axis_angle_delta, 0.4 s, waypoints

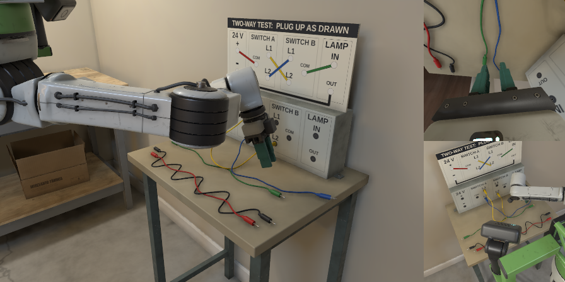R 877 -179 85, 14 -32 -94, 91 41 0, 26. Base. Camera 249 -712 499, 58 71 -40, 77 -63 -2

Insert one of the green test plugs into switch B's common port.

position: -1.8 -3.4 -2.2; rotation: 0.01 0.02 -1.00 19.5
base: 0.0 0.0 0.0
